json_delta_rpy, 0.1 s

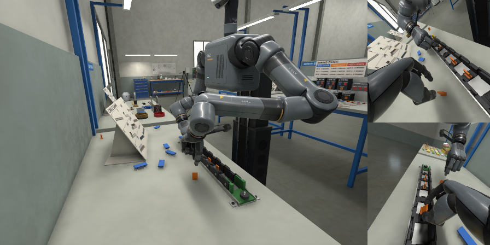R 257 50 54, -33 19 -92, 28 95 10, 8, tips 17 29 123, 25 62 125, 6 44 68, -13 42 61. L 348 254 87, 1 -4 -100, 0 100 -4, 12, tips 17 -26 123, 25 -66 125, 6 -44 75, -13 -40 67. Base. Camera 578 838 410, -30 -91 -27, -95 32 -3

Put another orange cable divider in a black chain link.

{"right": {"rotation": {"roll": 0.3, "pitch": 0.0, "yaw": 1.0}, "grip": 0.00}}
